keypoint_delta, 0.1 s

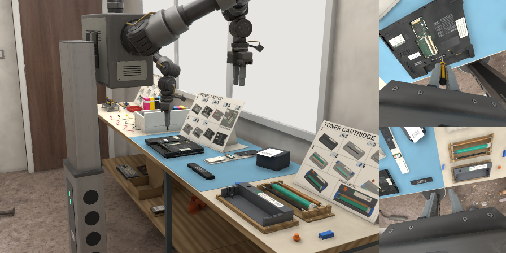R 195 216 1612, 0 100 0, 48 0 -88, 30. L -117 500 2095, 0 100 0, -16 0 -99, 14. Base. Camera 1457, 0 24 97, 100 0 0

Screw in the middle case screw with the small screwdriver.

R500500500 L500500499513500515488500486 B500500500
